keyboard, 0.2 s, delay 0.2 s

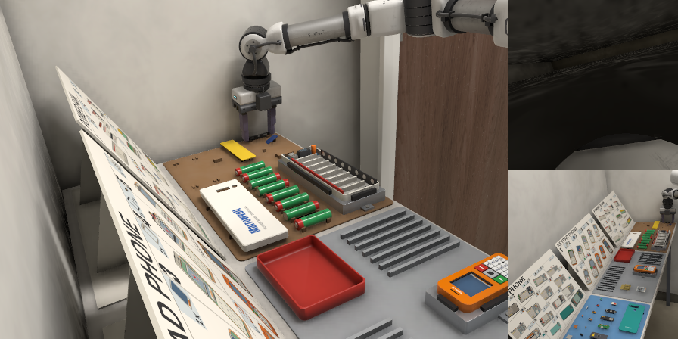R -29 386 1034, -6 99 12, 90 0 43, 61. Base. Camera 405, -4 43 90, 99 10 0

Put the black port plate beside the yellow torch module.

> d7 r23 s17 x10
